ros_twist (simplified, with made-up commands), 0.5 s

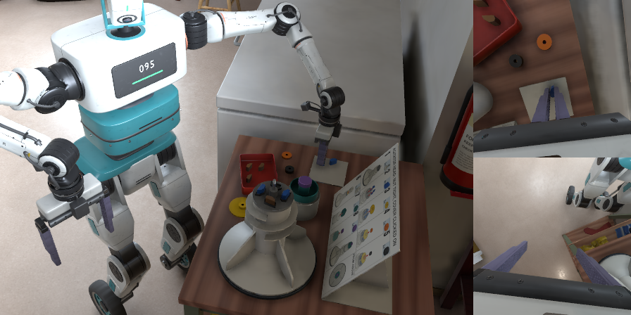R 357 -362 978, 0 0 -100, 0 100 0, 128. L 418 492 758, 0 0 -100, -40 92 0, 11. Base. Camera 1111 -635 1881, -53 54 -66, 70 71 2

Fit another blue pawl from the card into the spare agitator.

right_twist: {linear: {x: 0.000, y: 0.000, z: 0.000}, angular: {x: 0.00, y: 0.00, z: 0.00}}
right_gripper: {position: 0.128}
left_twist: {linear: {x: 0.000, y: -0.004, z: 0.069}, angular: {x: 0.00, y: 0.00, z: 0.00}}
left_gripper: {position: 0.000}
cmd_vel: {linear: {x: 0.000, y: 0.000}, angular: {z: 0.000}}
